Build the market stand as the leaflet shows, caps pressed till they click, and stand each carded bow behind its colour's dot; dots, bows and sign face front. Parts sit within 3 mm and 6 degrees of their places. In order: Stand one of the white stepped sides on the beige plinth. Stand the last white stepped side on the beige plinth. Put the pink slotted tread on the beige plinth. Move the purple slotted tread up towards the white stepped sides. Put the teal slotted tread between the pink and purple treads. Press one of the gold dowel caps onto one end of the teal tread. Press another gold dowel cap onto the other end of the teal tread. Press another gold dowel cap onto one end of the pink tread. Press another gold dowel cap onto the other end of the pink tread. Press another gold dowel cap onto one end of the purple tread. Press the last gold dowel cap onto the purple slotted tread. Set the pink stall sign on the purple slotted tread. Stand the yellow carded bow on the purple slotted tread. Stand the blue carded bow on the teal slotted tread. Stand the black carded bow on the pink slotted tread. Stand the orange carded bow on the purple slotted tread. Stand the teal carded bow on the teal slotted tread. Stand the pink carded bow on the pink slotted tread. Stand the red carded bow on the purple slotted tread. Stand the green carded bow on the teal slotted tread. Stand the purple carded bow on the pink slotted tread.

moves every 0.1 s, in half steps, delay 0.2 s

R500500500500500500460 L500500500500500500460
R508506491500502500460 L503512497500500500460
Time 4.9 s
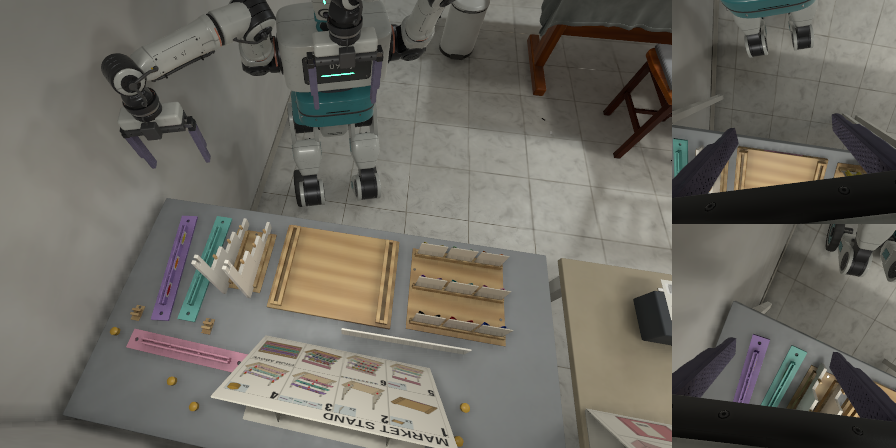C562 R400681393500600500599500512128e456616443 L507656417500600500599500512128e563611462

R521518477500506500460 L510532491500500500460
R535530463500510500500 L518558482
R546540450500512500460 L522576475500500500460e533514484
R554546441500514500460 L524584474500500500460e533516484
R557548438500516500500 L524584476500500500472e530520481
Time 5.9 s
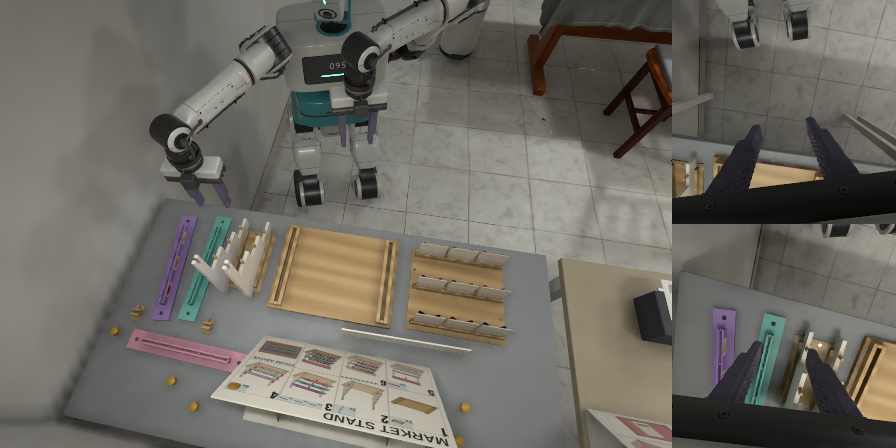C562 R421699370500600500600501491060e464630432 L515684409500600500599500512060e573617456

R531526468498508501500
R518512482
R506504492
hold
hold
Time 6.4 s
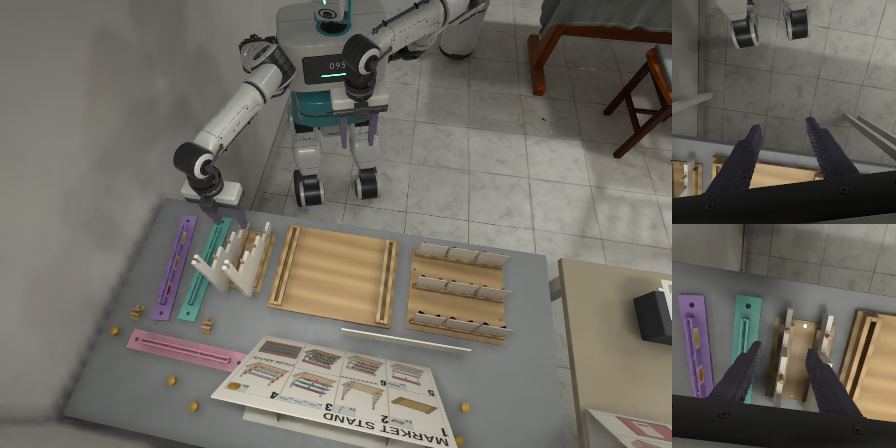C562 R430706360500600500598500482060e465638427 L515684408500600500599500512060e574617456

hold
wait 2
R500494500e496488501 L500494500e500494500
R500482500e496476501 L500482500e500482500
R500470500e498468501 L500470500e500470500
R501462502e500464500 L500462500e500462500
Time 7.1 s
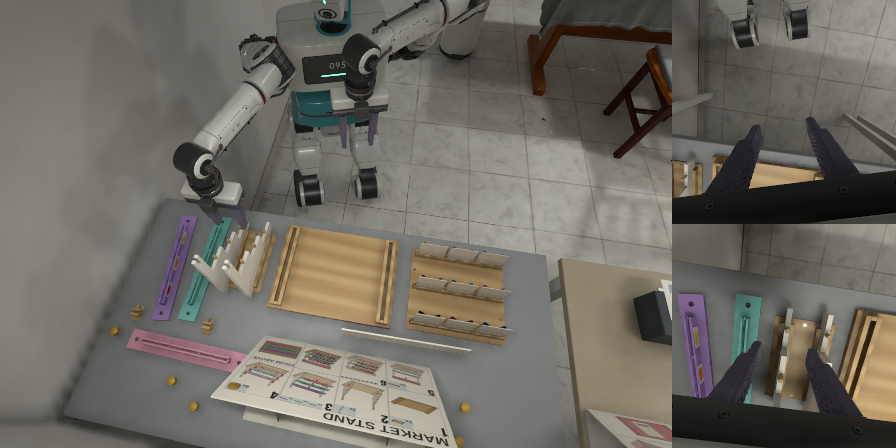C562 R430706360500600500598500482060e465637427 L515684408500600500599500512060e574617456

R500454500e498460501 L500454500e500460500
R500452500e498458501 L500450500e498460501
R500456500e498460501 L500456500e500460500
R500460500e499462498 L500462500e500460500
R500460500e499462498 L500462500e500460500
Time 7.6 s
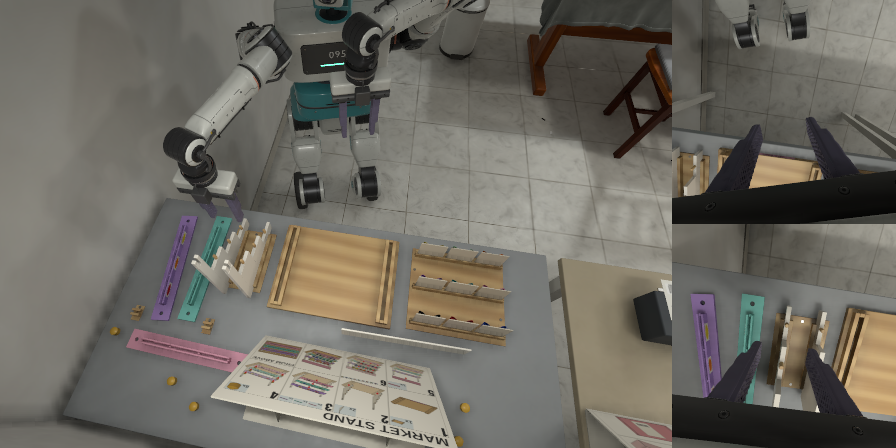C562 R430694360500600500598500482060e464626427 L515672408500600500599500512060e573607456

R500464500e500462500 L500464500e500460500
R500462500e500460500 L500462500e500462500
R500462500e500462500 L500464500e500462500
R500462500e498462499 L500462500e500462500
R500464500e499462498 L500464500e500462500
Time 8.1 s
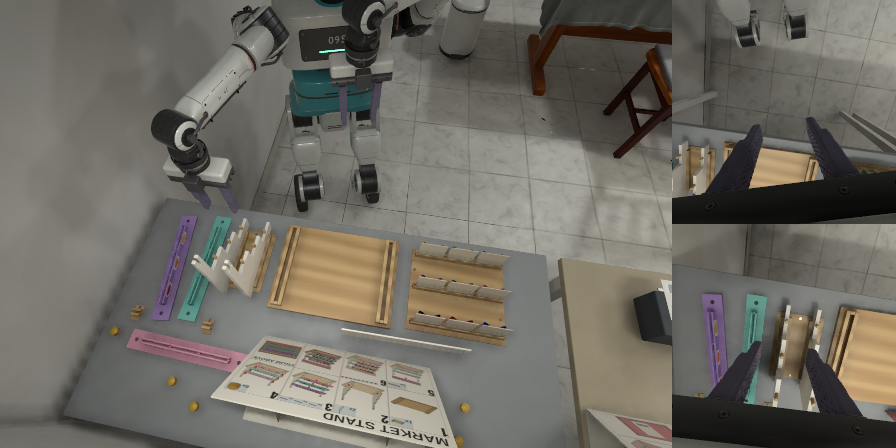C562 R430683360500600500598500482060e464615427 L515661408500600500599500512060e573596456

R500460500e500462500 L500460500e500460500
R500460500e500462500 L500460500e500462500
R500464500e499462498 L498462501e500462500
R500464500e499462498 L500464500e499462498
R500462500e499462498 L500462500e500462500
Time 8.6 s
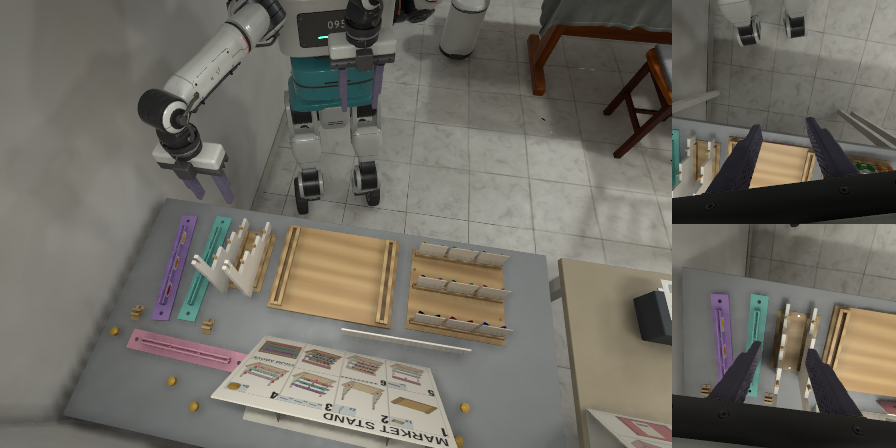C562 R430672360500600500598500482060e464605427 L515650408500600500599500512060e573585456

R500462500e500462500 L500464500e500462500
R500468500e499462498 L500468500e502462499
R500478500e501466498 L500476500e501466498
R500490500e501482498 L499488498e501480498
hold
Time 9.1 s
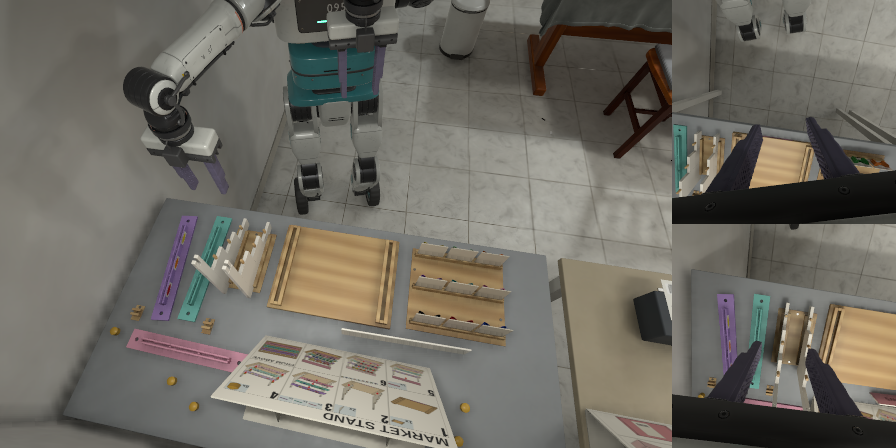C562 R430662360500600500598500482060e464594427 L515640408500600500599500512060e573574456

hold
hold
L501498502
R500498500500500500477
R499512498
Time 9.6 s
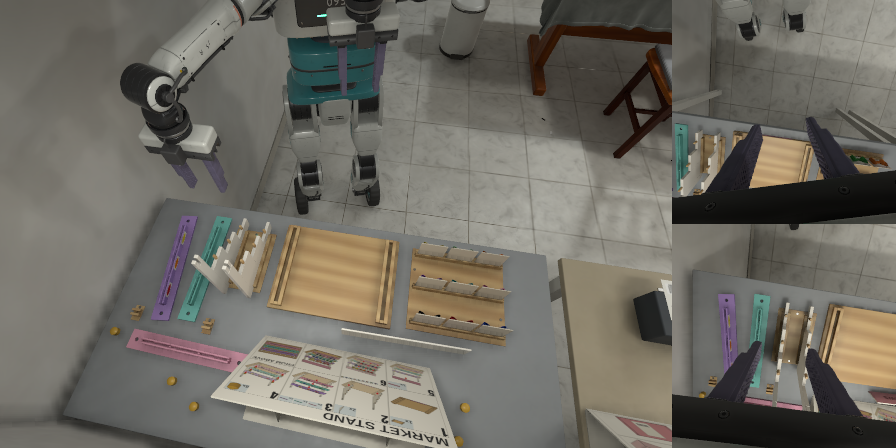C562 R430661360500600500598500482060e464592427 L515639408500600500599500512060e574572455

R498536494
R499564488
R499584482
R498598480
R498602480
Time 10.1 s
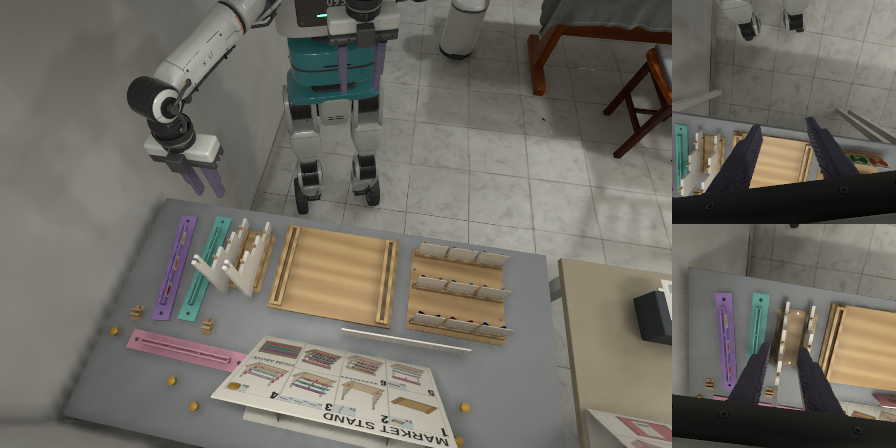C562 R430669359500600500598500482037e465595425 L515639408500600500599500512060e574571455

R498600480e485548477
R499594482
R498576484
R499554488
R500530494
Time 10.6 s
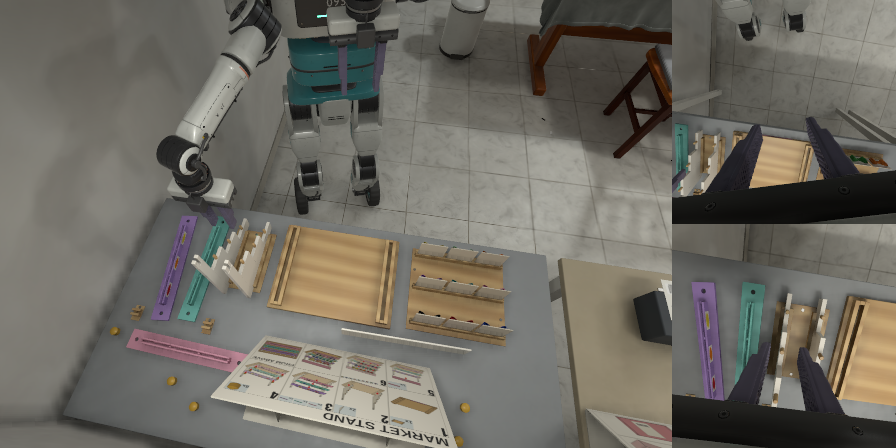C562 R429696353500600500598500482037e462609418 L515639408500600500599500512060e574572455

R501512498
hold
R500498500
hold
R498510501
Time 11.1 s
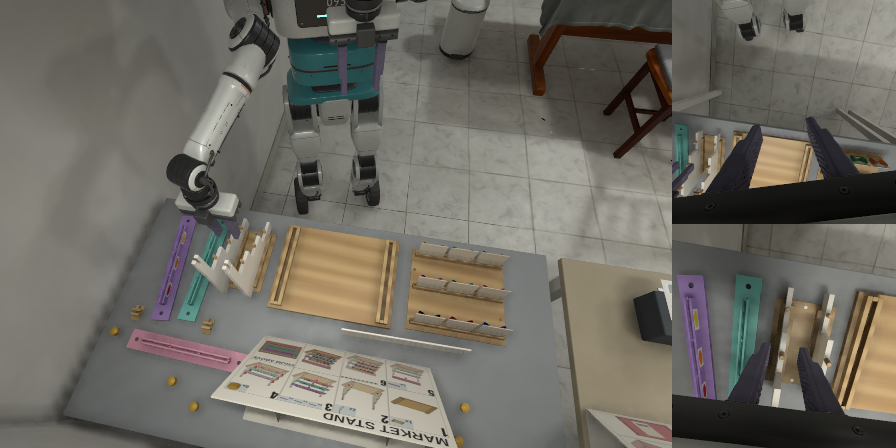C562 R429705352500600500598500482037e460615417 L515639408500600500599500512060e574572455

R498530501500502500500
R498546501
R498550501
R500546500
R500540500e500536494
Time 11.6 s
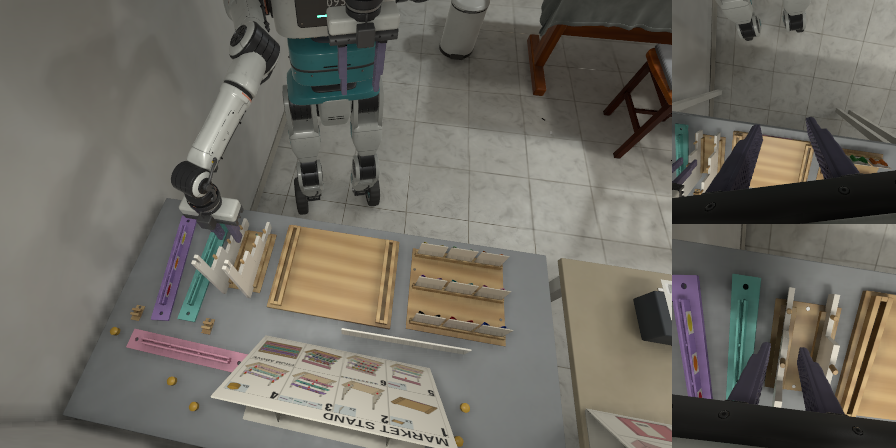C562 R429712352500600500598500481037e460618416 L515639408500600500599500512060e574572455

R500526500e505530496
R502512499e503516497
R502502499500500500500
R500500500500500500462
hold
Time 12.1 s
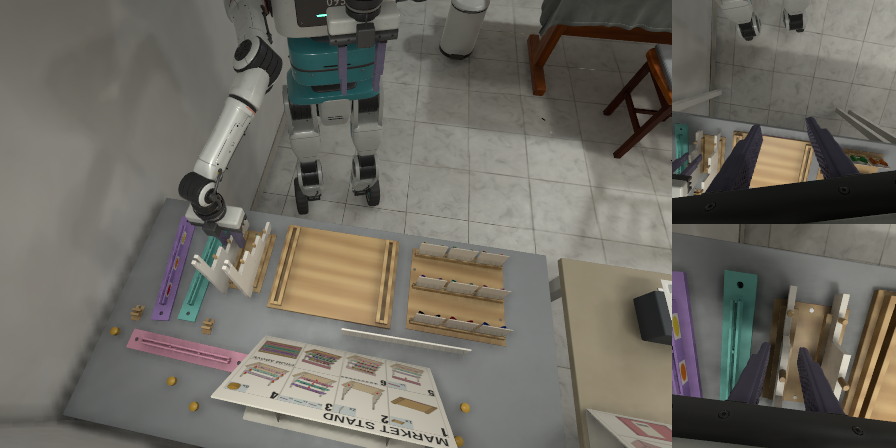C562 R429719352500600500598500481037e460625415 L515639408500600500599500512060e574571455

hold
hold
hold
hold
hold
hold
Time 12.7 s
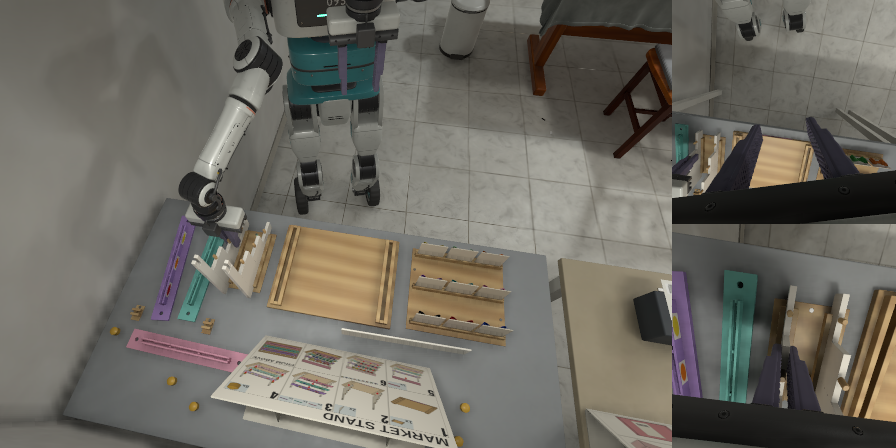C562 R429719352500600500598500481008e460625415 L515639408500600500599500512060e574571455

R500476500
R498452501
R489428505500502500500
R480412512
R473404516500504500500
R469404517500506500500
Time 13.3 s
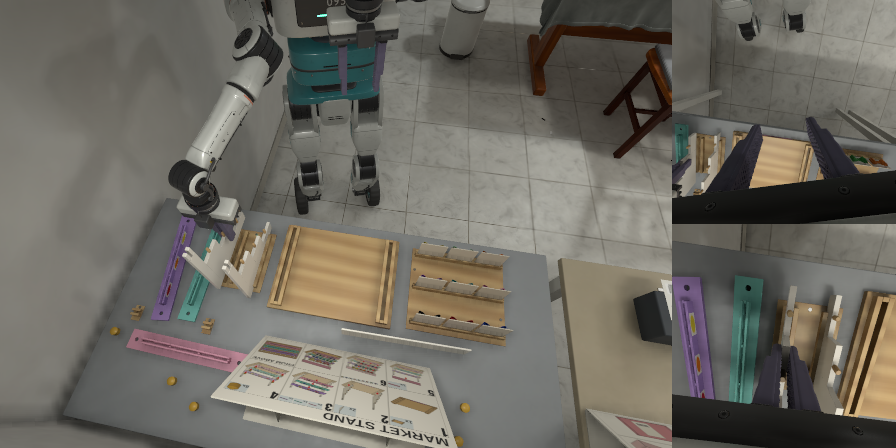C562 R427707353500600500598500481008e461620416 L515639408500600500599500512060e574571455

R468404518
R468404518500504500500e485446513
R468404518500506500500
R470406519500506500500
R471410516500504500500
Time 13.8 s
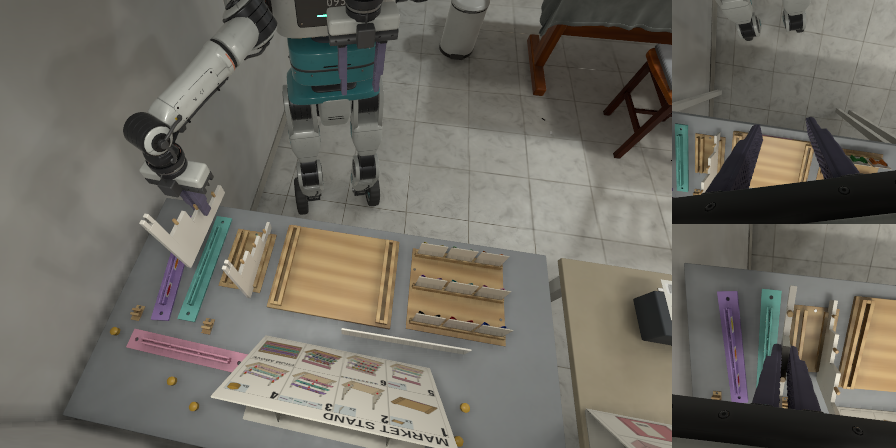C562 R419680357500600500597500476008e460605419 L515639408500600500599500512060e574572455

R473416514500504500500
R479436512
R486458508500502500500
R493480504
R498494501
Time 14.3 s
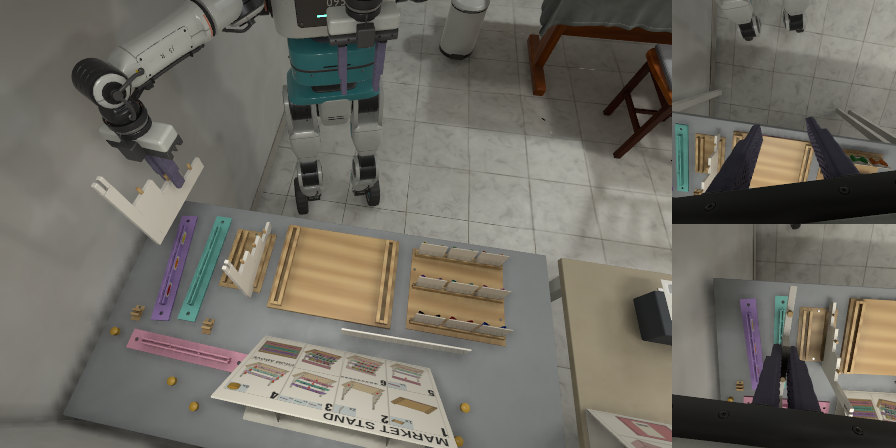C562 R412659362501600500596499473008e456595423 L515639408500600500599500512060e574572455

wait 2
B500500504
B500500515
B500500531
R504498499501500502500 B500500546
R506498498 L504500501 B500500557
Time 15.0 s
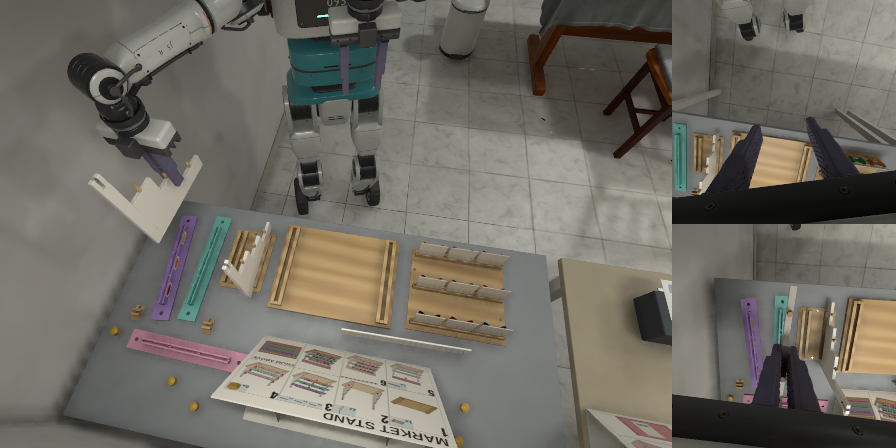C562 R414657360501600500597499474008e456594422 L517639409500600500599500514060e575572457

B500500564
R502500499 B500500567
B500500566
B500500561
B500500551
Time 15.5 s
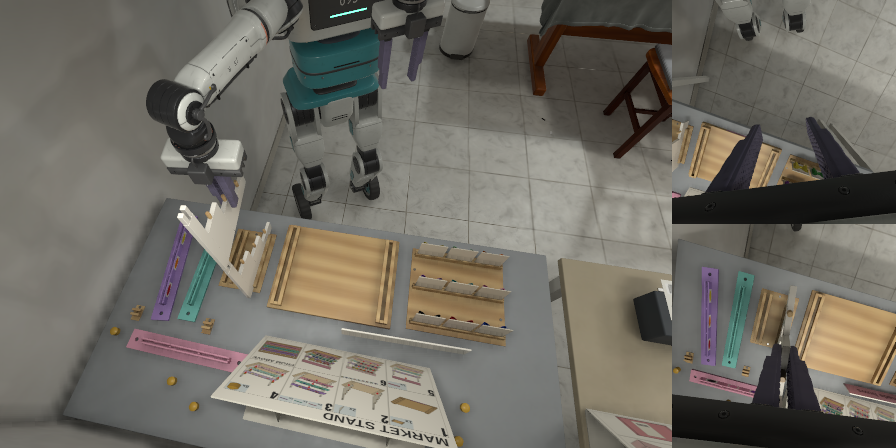C562 R449657345500600501600500496008e477594415 L539639415500600500594500535060e585572475

B500500538
R496498499 B500500523
L498500499
R496500499
R496500501499500498500 L498500499
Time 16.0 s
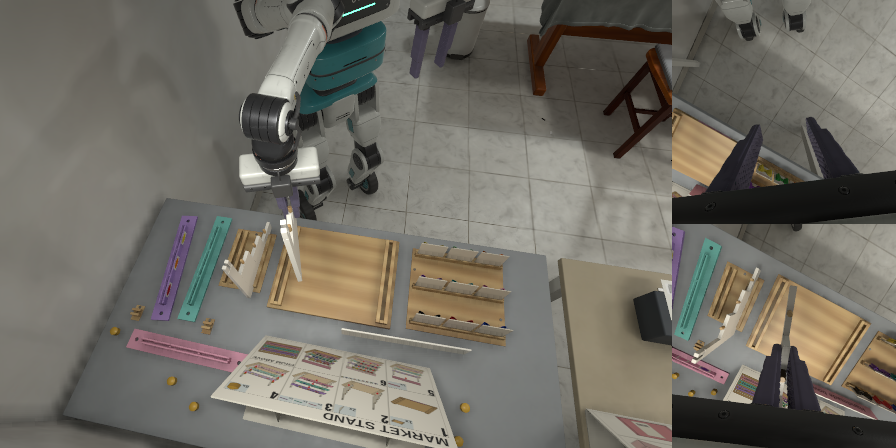C562 R479657339499600500599501514008e494594413 L555639424500600500586500551060e589572491

hold
R502498499
hold
hold
R494522502500504500500
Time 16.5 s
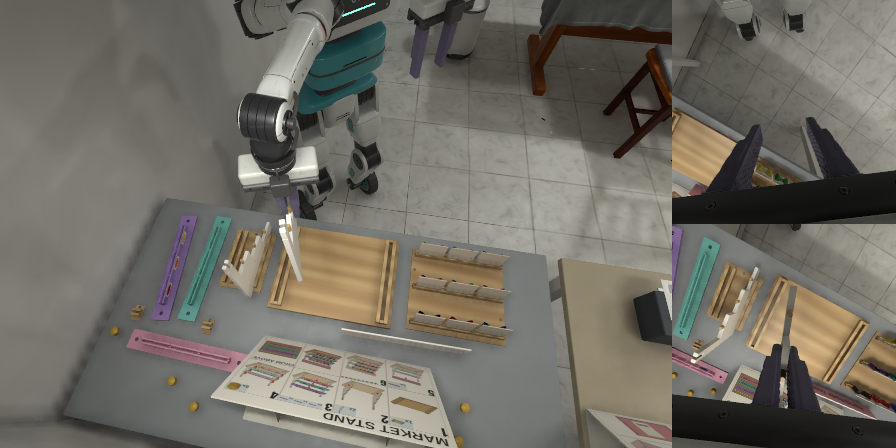C562 R478657339500600500599500514008e493594413 L555639424500600500586500551060e589572491

R489548505498508501500
R483572507498512501500
R479588508498516501500
R476598511498518501500
R474600512498518501500e510532491
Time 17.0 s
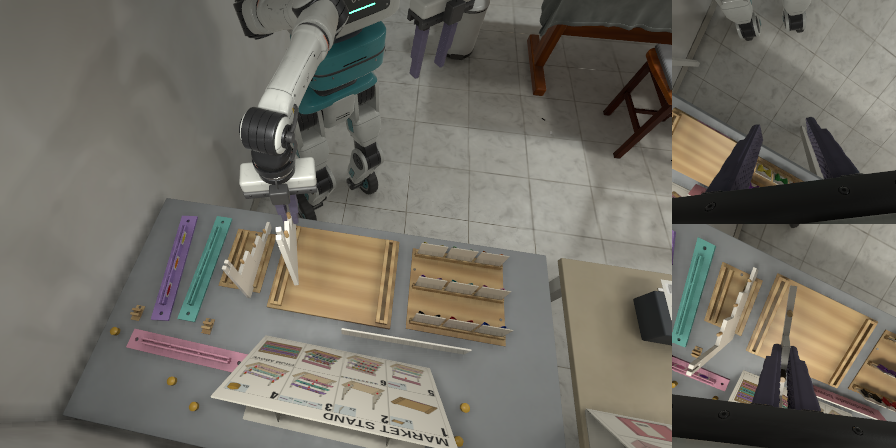C562 R476667340500600500600500508008e496597413 L555639424500600500586500551060e589572491

R474600510498518501500e504534486
R476598509498518501500e504540484
R478594510498518501500e502540485
R480584510498516501500
R487564506498510501500
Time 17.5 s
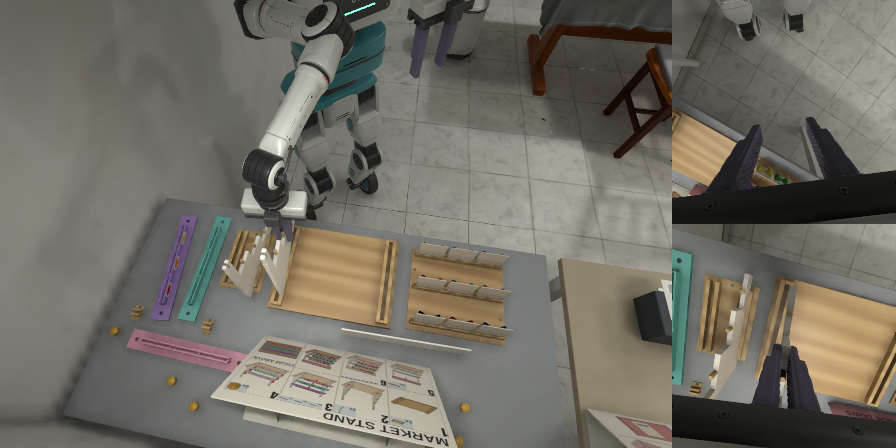C562 R469695343500600499600500490008e499607410 L555639424500600500586500551060e589572491

R492544502
R498522501500502500500
R500504500
hold
hold
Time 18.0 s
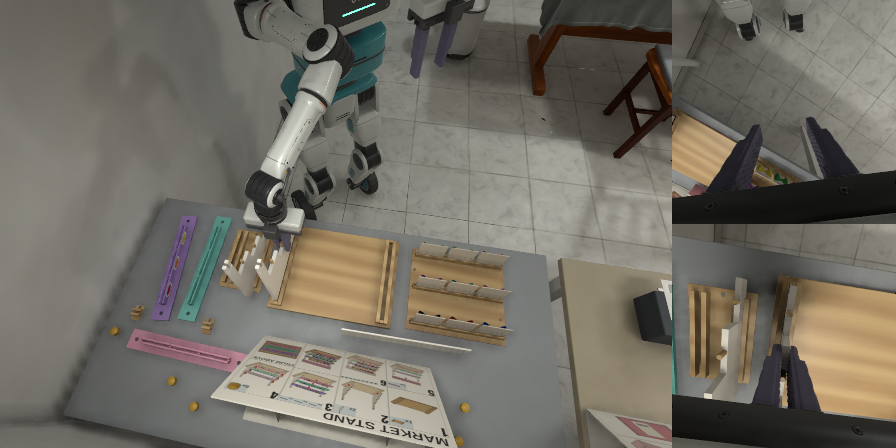C562 R466711345500600498598500482008e499615407 L555639424500600500586500551060e589572491

hold
R498502501
R498504501
R499506502
R501506502498500501500
hold
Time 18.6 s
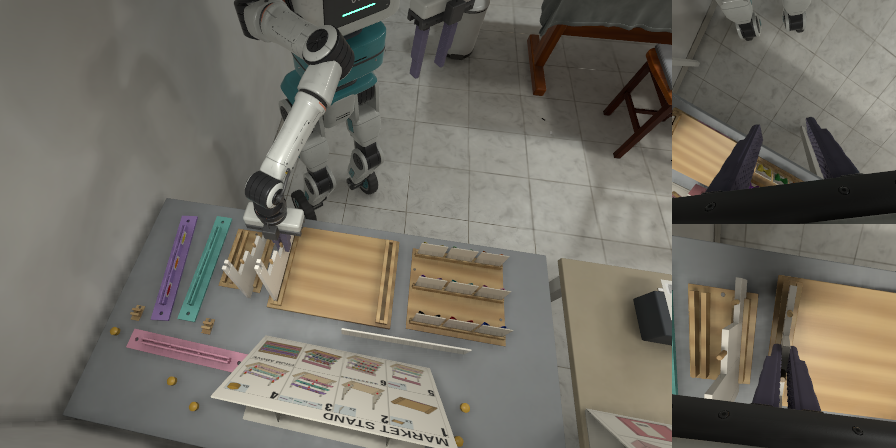C562 R466712345500600498598500481008e499615407 L555639424500600500586500551060e589572491

R502500499
hold
R504500499500502500500
R502502501
R499504502498500499500
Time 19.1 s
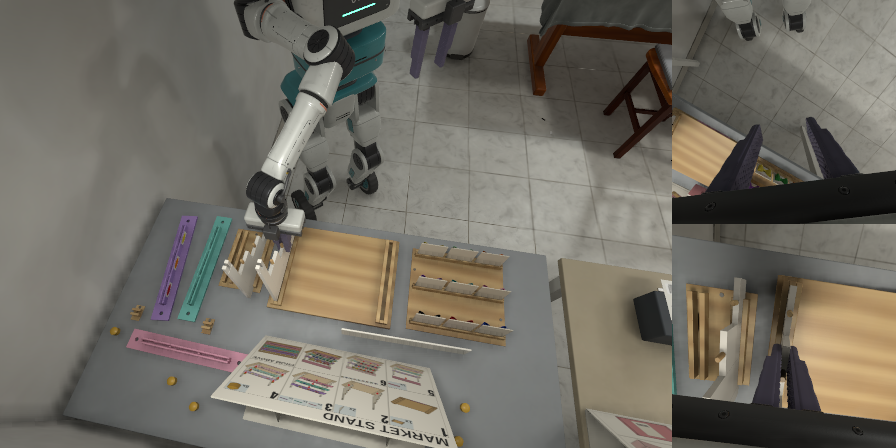C562 R466713345499600498598500481008e499616407 L555639424500600500586500551060e589572491

R499504502499500498500
R501502502
R501502502502498499500
hold
R501500502502498499500
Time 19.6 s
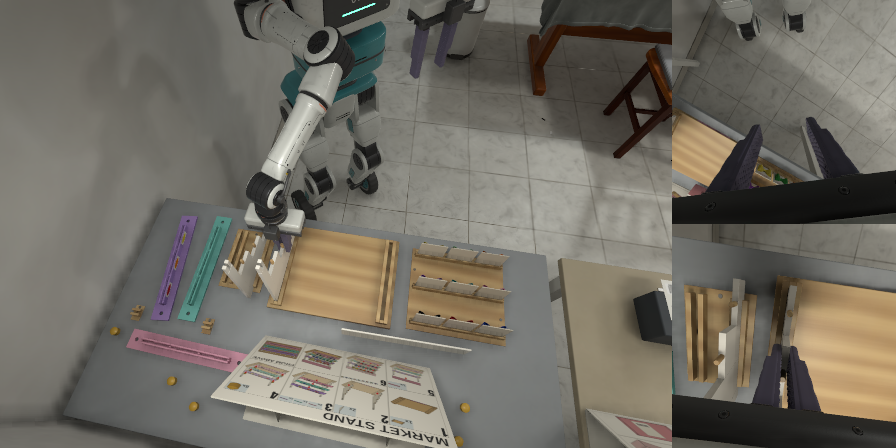C562 R466714345500600498598500481008e499616407 L555639424500600500586500551060e589572491

R502500501
R500504500
R500508500502500499500
R500510500
R500510500502500499500
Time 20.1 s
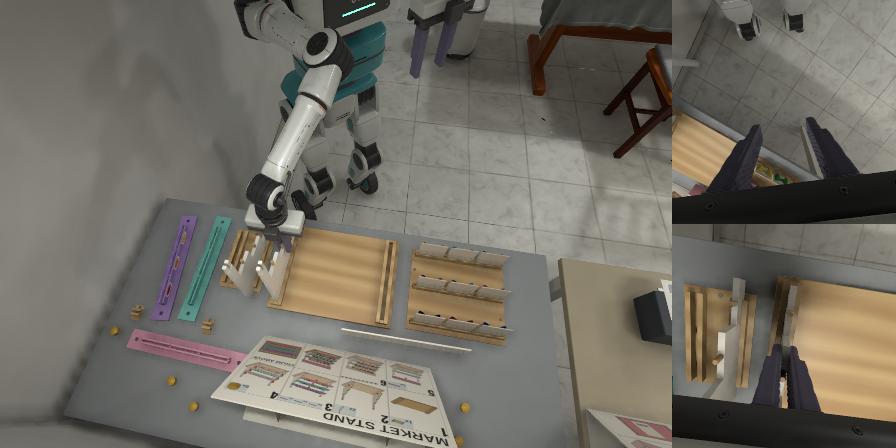C562 R466714345500600499598500482008e499617407 L555639424500600500586500551060e589572491

R499510498
R499508498
hold
R500500500
hold
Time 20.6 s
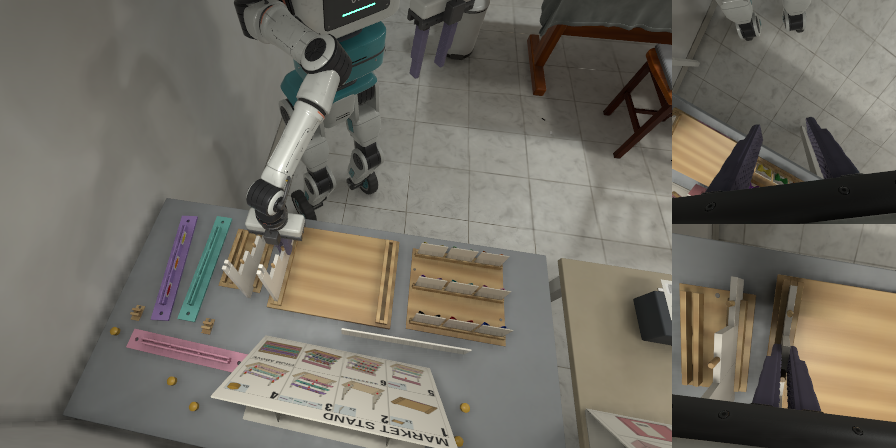C562 R466717345500600500598500482008e497619406 L555639424500600500586500551060e589572491

R500500500500500500520
L512508507
L527518515
R500484500 L546532524
R500460500500500500510 L561542532e550510538
R498432501 L570546540e552512543
R497412503 L572548542e552518545
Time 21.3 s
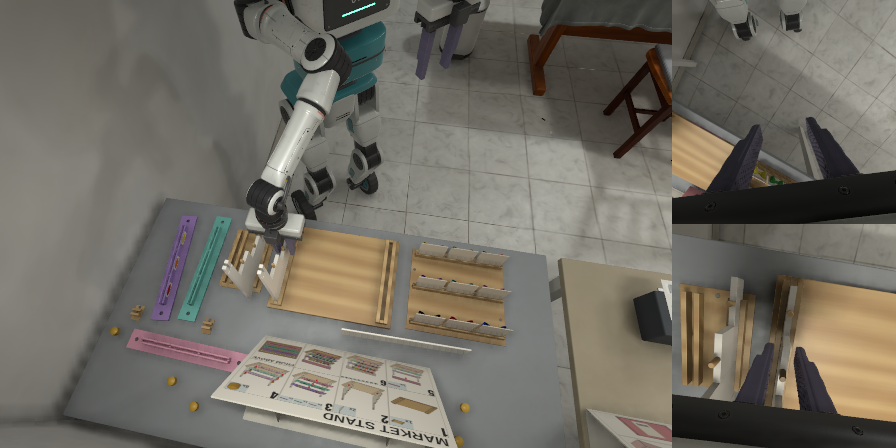C562 R466716345501600500598500482028e498618406 L560643427500600500586500551060e595573494

R493402506 L574550541e552524545
R488400510 L574550539e550526546
R487398512 L574550539e550534546
R485398513 L574550541e557548546
R485398513 L574550541e553550547
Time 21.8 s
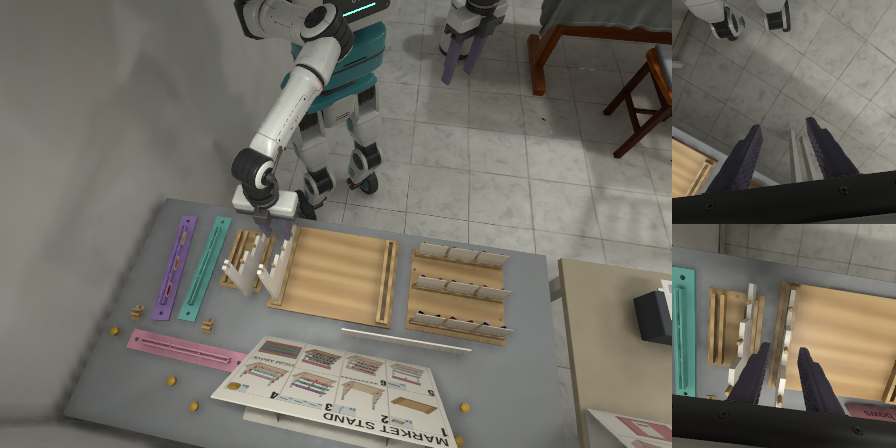C562 R464692346500600500598499482038e498605410 L581656438500600500586500551060e609579507

R487400512 L574550539e549556548
R487404512 L569546539e544558546
R486408510502500501500 L564544536e538560545
R490426507 L554536528e527550536
R493448506 L537524521
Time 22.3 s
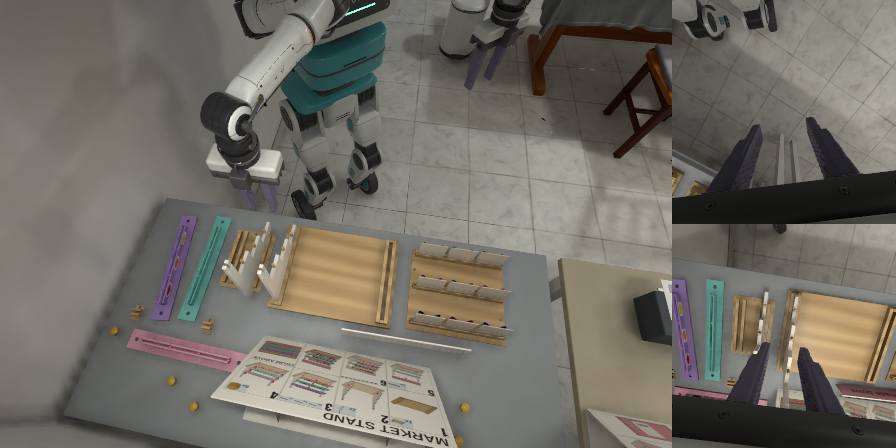C562 R460664350501600500598499482038e496592416 L601670449500600500586500551060e624594521

R495472504 L520512511
R496492501
hold
hold
hold
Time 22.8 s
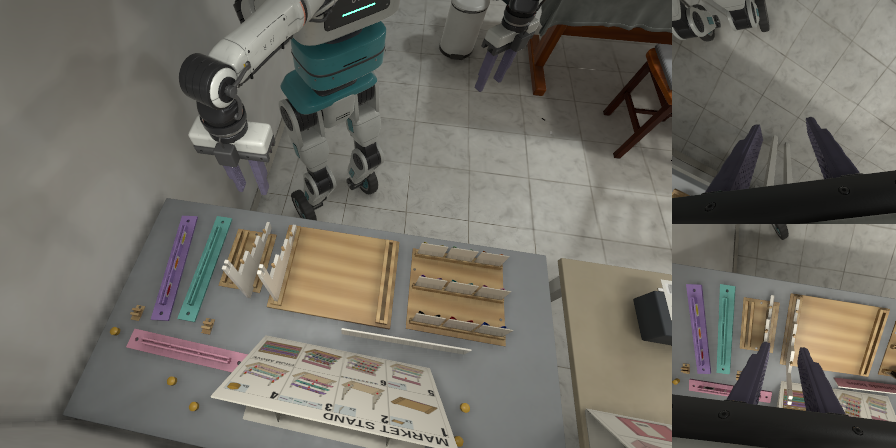C562 R459651351500600501598500482038e493588417 L610676454500600500586500551060e628601527

R499500498
R497500497498500501500
R492498494497498505500
R487496489496494507500
R481494483496492509500
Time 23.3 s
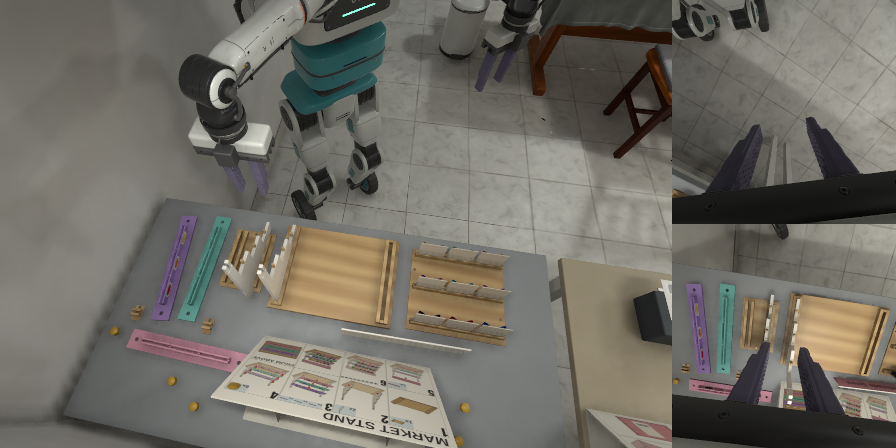C562 R458651351500600500598500482038e493588417 L610676454500600500586500551060e628601527

R476494480495490512500
R472492475494486514500e506516492
R469486471493484519500e509522489
R466484468494482523500e507522490
R463482465493480525500e507524490
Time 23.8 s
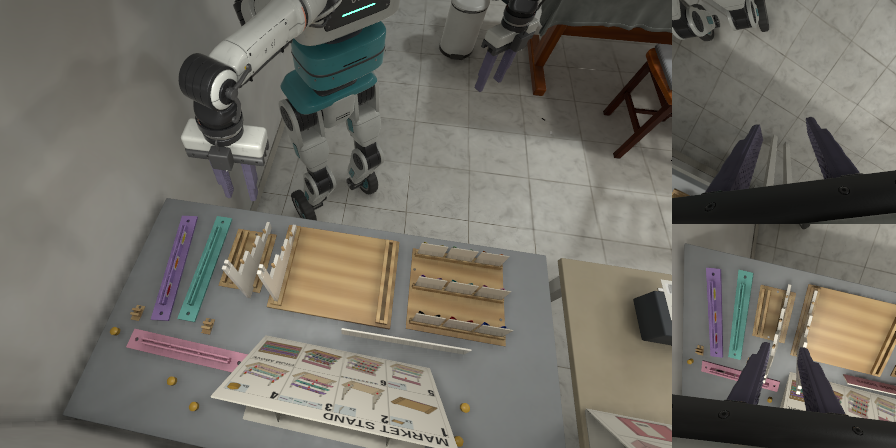C562 R452649346490599495599510491038e493590416 L610676454500600500586500551060e628601527

R462476461494478529500e509528489
R463470457495474533500e509530489
R464466454496470537500e509532489 L502500499
R465462452497468540500e511536488
R473456447500466544500e511540487
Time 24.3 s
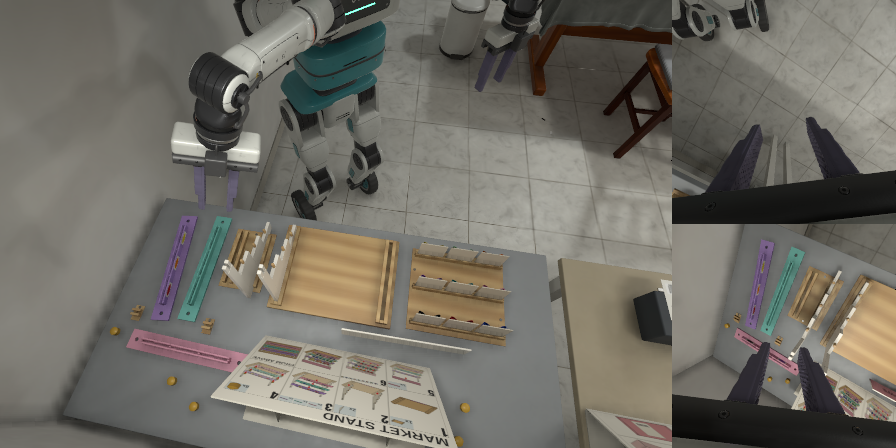C562 R442643336467593485593535510038e495597412 L610676454500600500586500551060e628601527

R480450445503464547500e509542487
R490448443506460550500e509546489
R502446441510458556500e512550490
R515444437513458561500e510552493
R533446434517456566500e510556493
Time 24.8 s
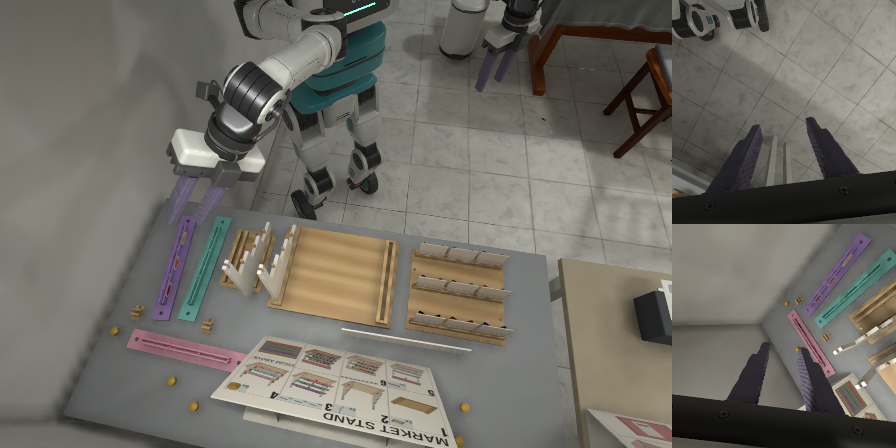C562 R436630321438573470562569539038e497608408 L610676454500600500586500551060e628601527

R552452433522454571500e511560495
R573460434527454573500e510560497
R590472435528458575500e506560498
R594486442527462573500e501564498 Le501500502
R577494457522472564500e495564495
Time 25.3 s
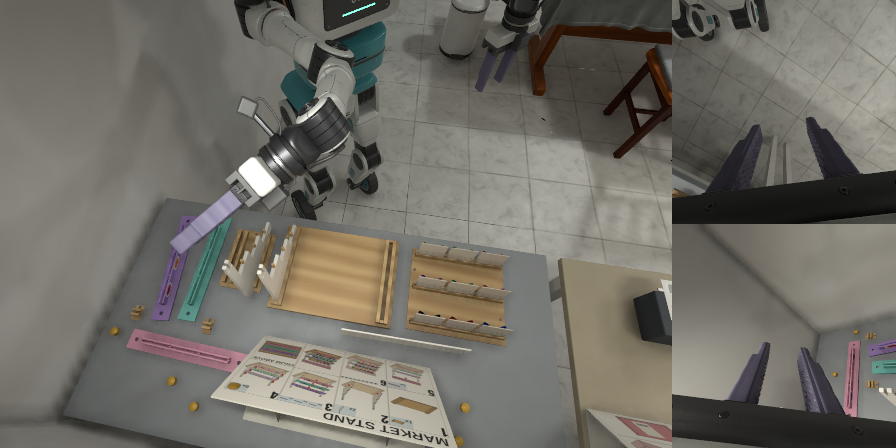C562 R447616303421533449489574566038e500623406 L610676454500600500586500551060e628601527

R545494477510488549500e488550495
R505486496494502529500e480538489
R471476515481512514500e470536482
R457472525473516506500e467530478
R456472529468518503500e464524483
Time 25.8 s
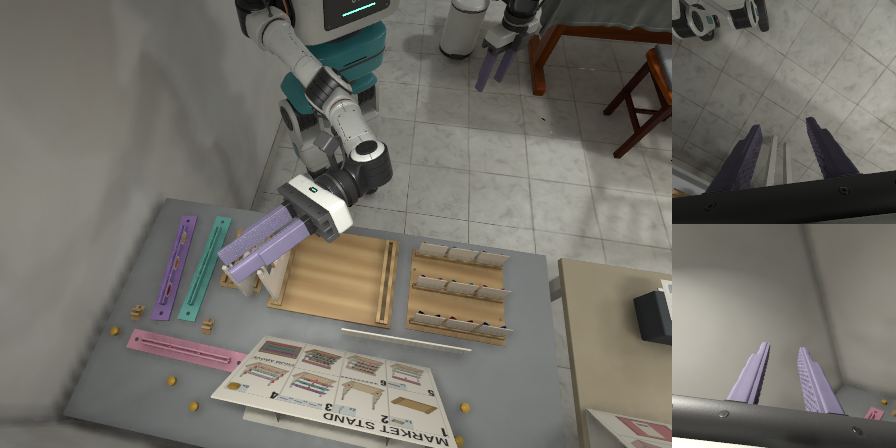C562 R463613294422499438444545570038e497637404 L610676454500600500586500551060e628601527

R461476530468516503500e459524480
R469482532468514505500e458526483
R476488532469512509500e460526482
R483494530470510511500e454526486
R494492523471504516500e456526485
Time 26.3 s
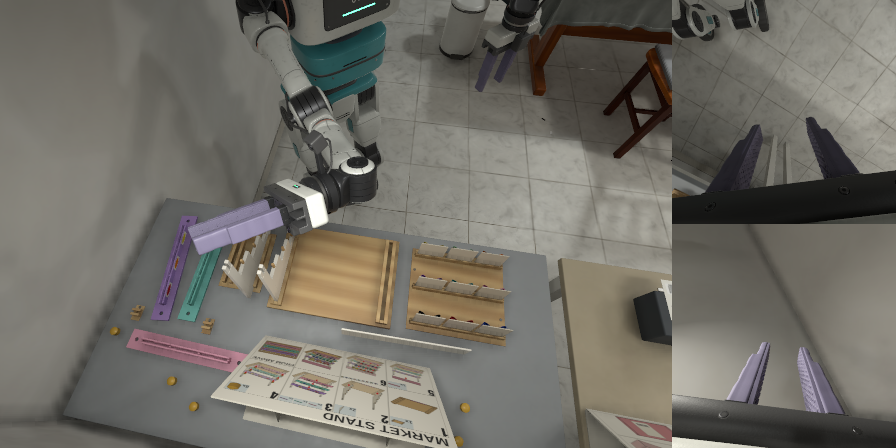C562 R453606302414480453452562562038e486645400 L610676454500600500586500551060e628601527

R513476509474496526500e456522490
R547448491478484540500e458516491
R591424470485472556500e460510493
R636420459493462569500e460508491
R667442457502460579500e456508490
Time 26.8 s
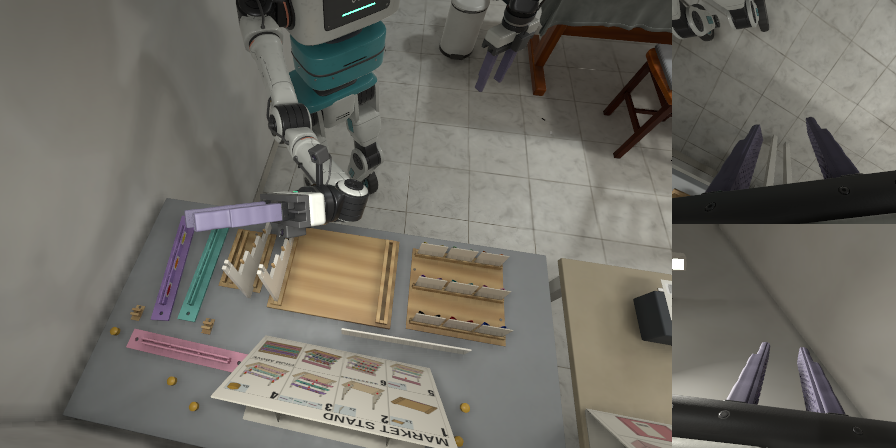C562 R455600305423450461436564543038e474652396 L610676454500600500586500551060e628601527

R678476462508466585500e450508493
R659508467509482597500e433502492
R603530469508506608500e405502494
R536546467505530613500e381502498
R500558471503544612500e376504508
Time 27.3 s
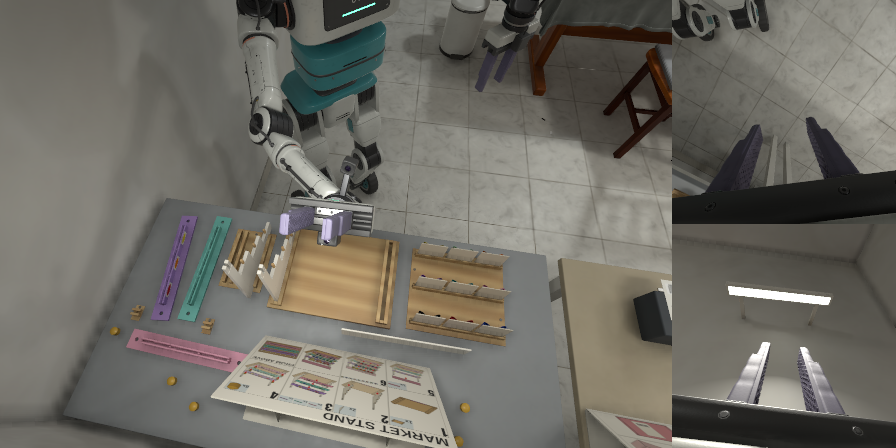C562 R497588295492417445402497519038e461653394 L610676454500600500586500551060e628601527

R488562480498550609500e387506518
R483564492491548609500e396506528
R473566499487546608500
R462566505484544606500
R453566509484542604500
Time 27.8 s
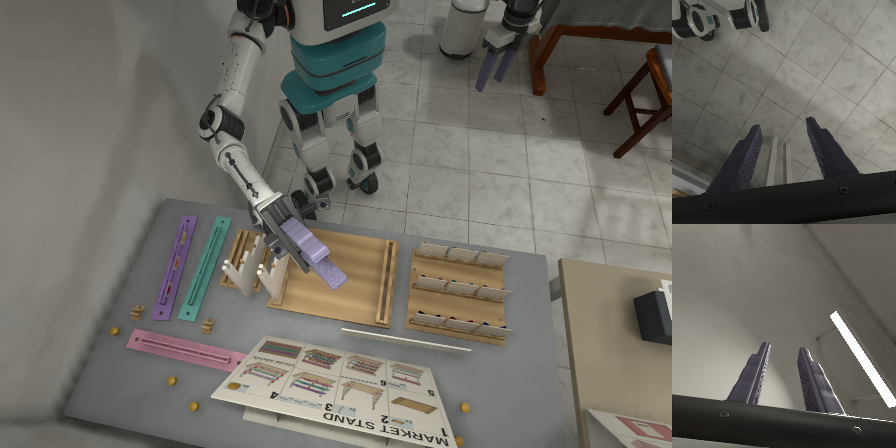C562 R500605288547441434466419548038e431655397 L610676454500600500586500551060e628601527

R443570506492534596500
R439582497516522564500e441472527
R452582486541508513500e469482515
R479574485555498474500
R494560487556498455500
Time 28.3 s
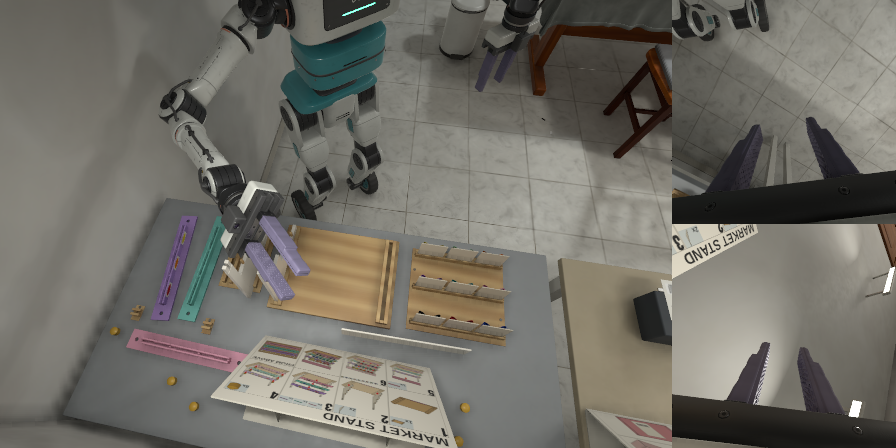C562 R485624289555486418555432548038e409650407 L610676454500600500586500551060e628601527

R502552491555498451500
R507546494551496452500e509498493
R510538497549496453500e505490495
R511532501547496453500e505496496
R512528505544496456500e505498496
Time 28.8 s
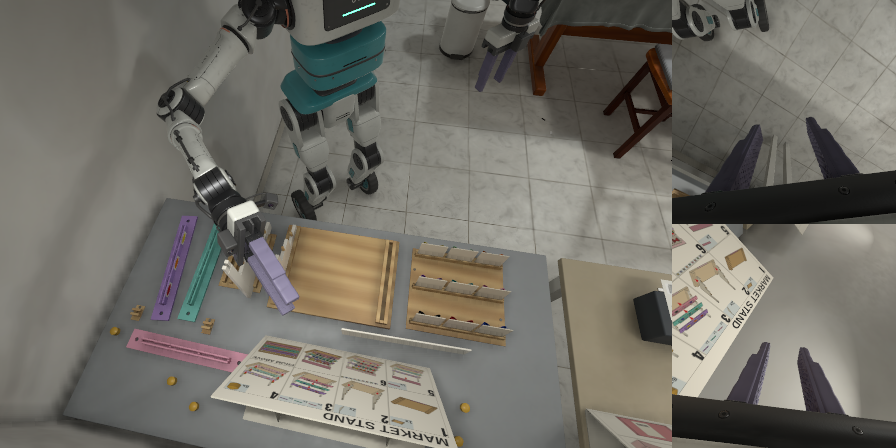C562 R483641286557508418522403506038e409650406 L610676454500600500586500551060e628601527

R514524506542496459500e505496496
R514516506540496459500e505496496
R515512508537496460500e505498496
R513506509535496463500e505498496
R513504509533496464500e505500496
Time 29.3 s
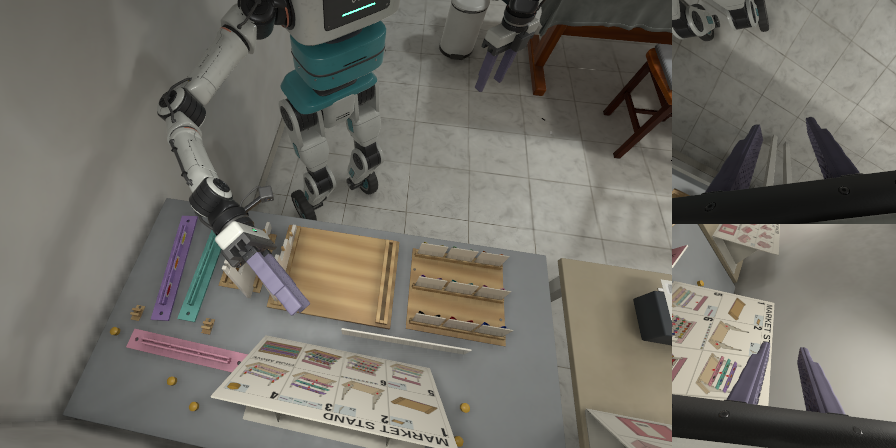C562 R487649287566516426481409464038e411648405 L610676454500600500586500551060e628601527

R512498507530496467500e505498496
R512494507529496469500e505498496
R508492506527496470500e503496497
R508494506523496471500e503498497
R505490505520496474500
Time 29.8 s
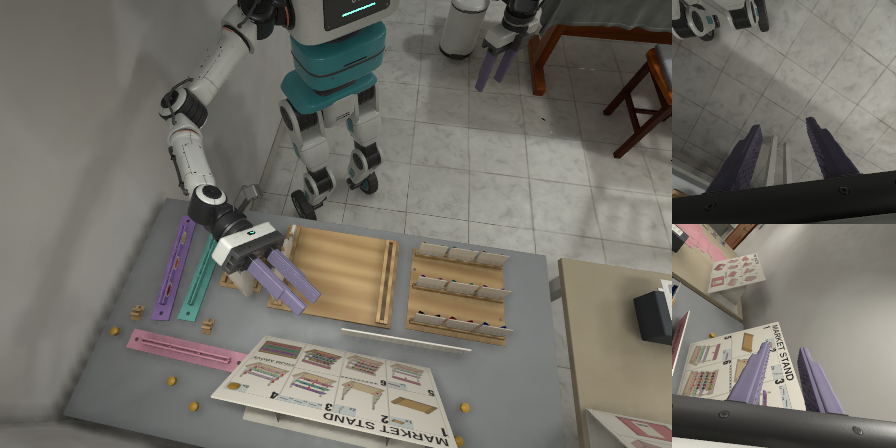C562 R490649290573514433456435438038e413648404 L610676454500600500586500551060e628601527

R508490506520496476500
R505488503519498478500
R503488503515498481500e501496498
R503488503512498484500e499492498
R501490502510498485500e501498498
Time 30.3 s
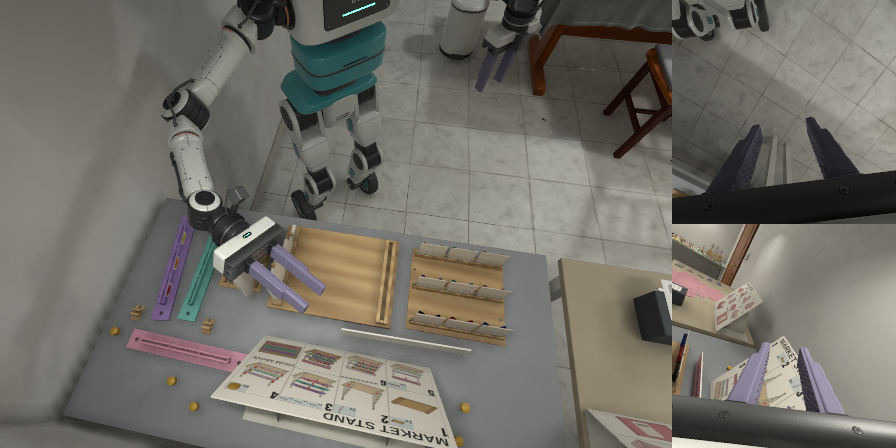C562 R492646291578508438445462426038e414648403 L610676454500600500586500551060e628601527

R501492502509498487500e501500498
R500494500507498490500e501496498
R500494500506498492500
hold
R502498501501500498500
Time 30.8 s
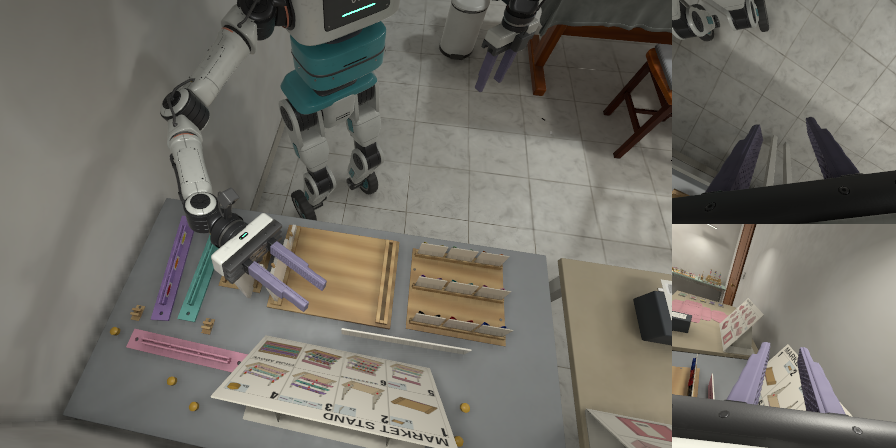C562 R493644291580503440442478421038e414647402 L610676454500600500586500551060e628601527

R500498500
hold
hold
hold
R505500503
R518496512497494503500
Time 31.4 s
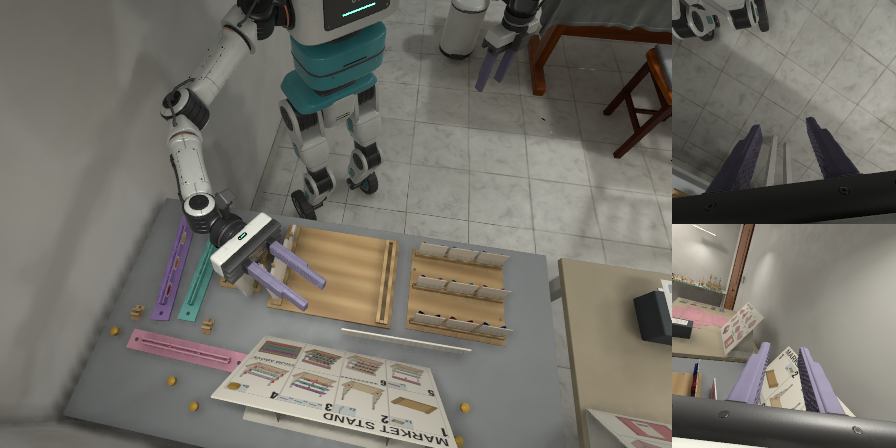C562 R493643292581502441442481421038e414647402 L610676454500600500586500551060e628601527

R539488528492486509500
R562482549487478514500
R582478570481470520500e508480491
R595478594476460526500e511472488
R601480613471454529500e513468488
